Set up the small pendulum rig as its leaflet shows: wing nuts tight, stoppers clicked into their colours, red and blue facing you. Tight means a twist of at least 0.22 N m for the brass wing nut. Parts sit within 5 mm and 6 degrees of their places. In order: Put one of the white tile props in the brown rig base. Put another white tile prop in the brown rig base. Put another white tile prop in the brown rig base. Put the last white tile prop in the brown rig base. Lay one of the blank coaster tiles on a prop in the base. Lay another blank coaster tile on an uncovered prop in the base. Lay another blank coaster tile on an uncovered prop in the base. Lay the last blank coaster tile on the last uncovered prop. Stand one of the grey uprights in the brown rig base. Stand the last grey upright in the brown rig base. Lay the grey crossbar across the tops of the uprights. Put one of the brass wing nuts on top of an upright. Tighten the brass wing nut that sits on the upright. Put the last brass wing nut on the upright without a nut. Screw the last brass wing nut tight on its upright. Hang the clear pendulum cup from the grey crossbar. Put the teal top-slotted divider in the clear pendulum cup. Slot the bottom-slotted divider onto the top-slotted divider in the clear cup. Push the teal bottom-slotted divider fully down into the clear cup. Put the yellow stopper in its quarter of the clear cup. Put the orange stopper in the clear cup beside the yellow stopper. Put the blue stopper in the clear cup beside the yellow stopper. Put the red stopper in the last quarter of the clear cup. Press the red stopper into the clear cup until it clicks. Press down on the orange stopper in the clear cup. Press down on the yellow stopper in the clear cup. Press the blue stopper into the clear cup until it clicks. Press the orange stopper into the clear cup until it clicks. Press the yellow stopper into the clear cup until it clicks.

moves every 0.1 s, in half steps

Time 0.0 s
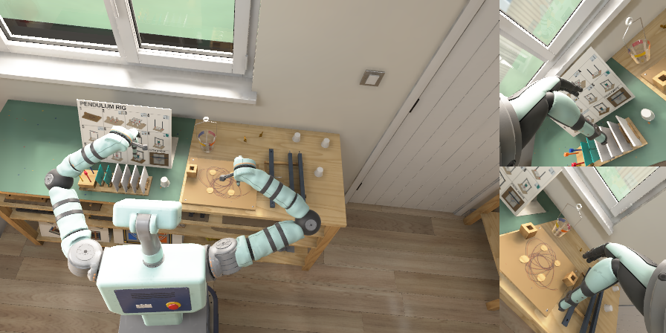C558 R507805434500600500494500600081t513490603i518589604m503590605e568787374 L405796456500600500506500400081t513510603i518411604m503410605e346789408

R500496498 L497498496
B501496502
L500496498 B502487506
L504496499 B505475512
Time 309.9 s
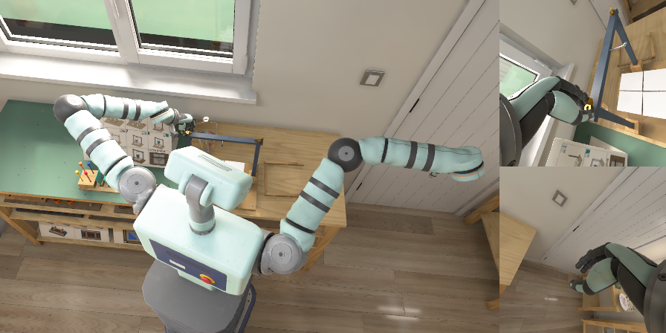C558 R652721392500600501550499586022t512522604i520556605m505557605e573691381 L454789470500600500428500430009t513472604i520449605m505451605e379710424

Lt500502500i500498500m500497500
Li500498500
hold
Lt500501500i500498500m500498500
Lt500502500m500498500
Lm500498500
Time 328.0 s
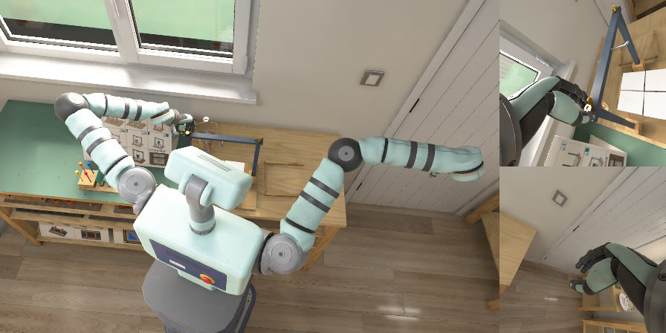C558 R652721392500600501550499586022t512522604i520556605m505557605e573691381 L454789471500600500431500428017t513475605i520446605m506447605e380709425

L500490498
L500472498
L499464496498484500500
L499478496498440500500
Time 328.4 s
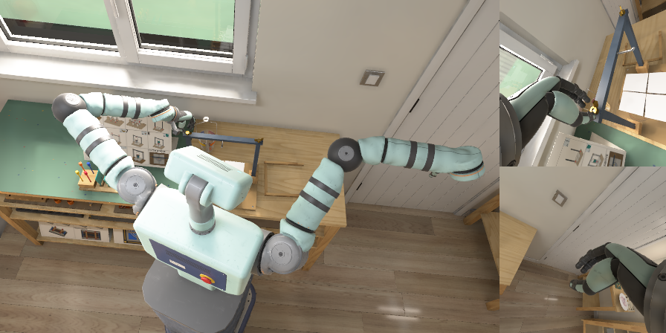C558 R652721392500600501550499586022t512522604i520556605m505557605e573691381 L454784470499600499439498421018t513476605i520445605m506446605e379708423

L500492498500404500500
L502494500502392500500
L502496500502390502500
L502498500502390502500e593478555
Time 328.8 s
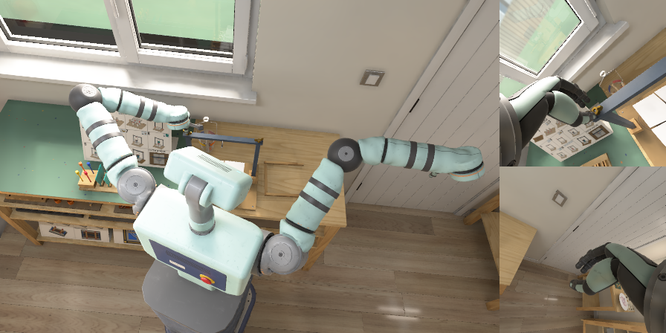C558 R652721392500600501551499586022t512522604i520556605m505557605e573691381 L454784471501600499515499401018t513476605i520445605m506446605e390706432

L502498498502390502500
L499496496501390504500
L499496496501390504500
L499498496500390502500
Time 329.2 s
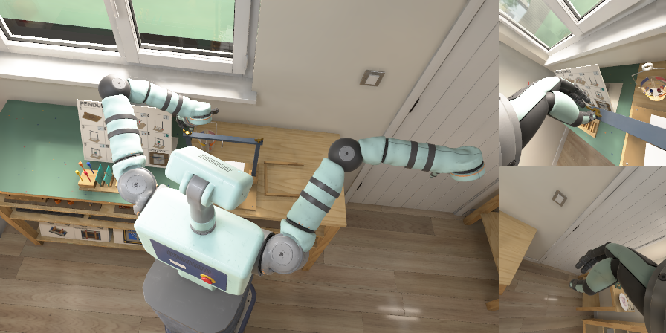C558 R652721392500600501551499586022t512522604i520556605m505557605e573691381 L454784471501600500584500445018t513476605i520445605m506446605e409704441

L500498498500390502500
L500498498500392502500
L498500498500392500500
L498498498500392500500
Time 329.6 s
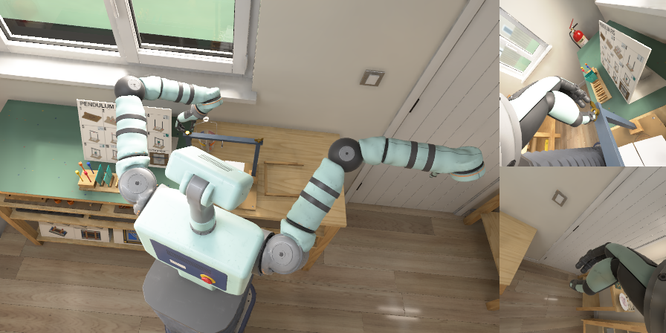C558 R653721392500600501550499586022t512522604i520556605m505557605e573691381 L454784471500600500597500526018t513476605i520445605m506446605e418709445

L498498498500392500500
L498498498500394500500
L497506496500410500500
L497524496500452500500
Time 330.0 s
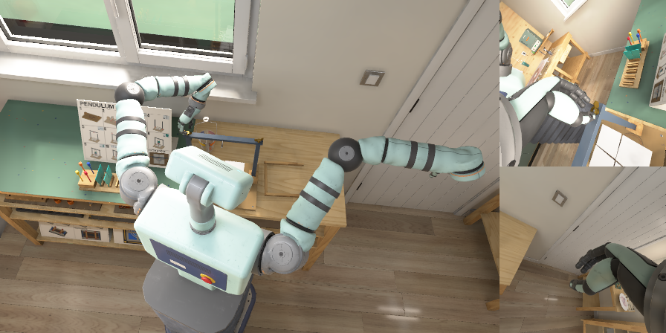C558 R652721392500600501550499586022t512522604i520556605m505557605e573691381 L454785470500600500556500583018t513476605i520445605m506446605e416717447

L496532499
L500518498
hold
hold
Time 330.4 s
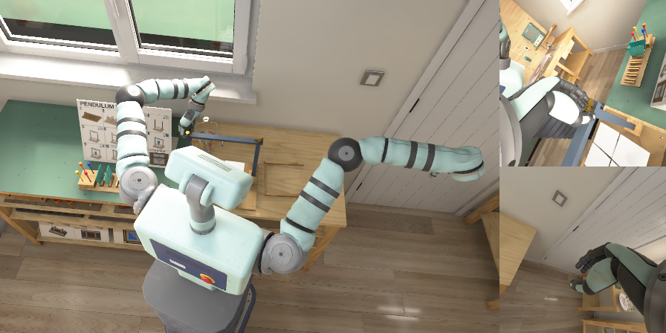C558 R652721392500600501550499586022t512522604i520556605m505557605e573691381 L454789470500600500554500584018t513476605i520445605m506446605e415721448

Lt500495500i500504500m500504500
Lt500491498i499504499m499503499
Lt499498500i500501500m500501500
L498498498t500496499i500502500m500502500
Lt501487496i499506498m500506498
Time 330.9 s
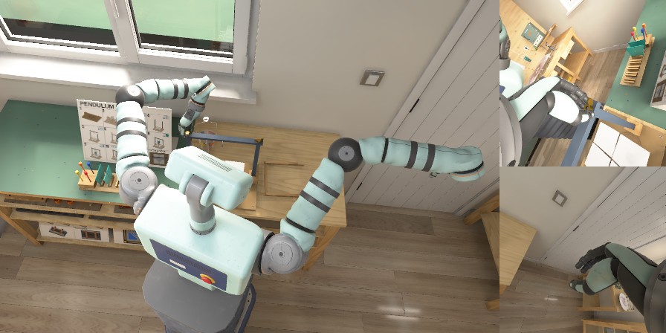C558 R652721392500600501550499586022t512522604i520556605m505557605e573691381 L454789471500600500555500584011t513472604i520448605m505448605e415721448

Lt502481493i499509497m499509496
L497498496500514500500t502485495i499507498m499507497
L497498496500548500500t502488495i499506498
L498496498500578500500t501489496m500505498
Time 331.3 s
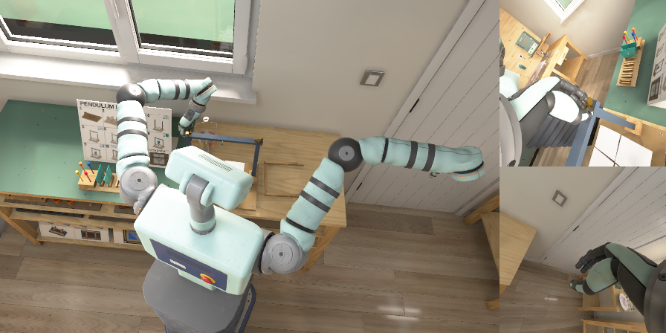C558 R652721392500600501551500586022t512522604i520556605m505557605e573691381 L454789470500600500568500574007t514469604i520450605m505451604e417719448

L498496498500588500500t500491497i499505499m500503499
L497498496500588500500t498491497m501501500
L498498498500588500500t496492497i500505498
L496498499500588500500i500505498m500499500
